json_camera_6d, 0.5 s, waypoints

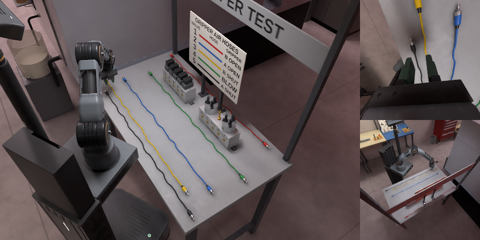R -400 -224 1700, -9 54 84, 86 -38 34, 28. Base. Camera 1227, 0 -67 -75
{"arm": {"position": [-0.400, -0.224, 1.700], "rotation": [-0.506, -0.749, 0.428, 0.857, -0.384, 0.342], "gripper": 0.028}, "base": [0.000, 0.000, 0.000]}

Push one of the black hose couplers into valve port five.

{"arm": {"position": [-0.420, -0.186, 1.725], "rotation": [-0.532, -0.734, 0.423, 0.842, -0.405, 0.355], "gripper": 0.022}, "base": [0.000, 0.000, 0.001]}
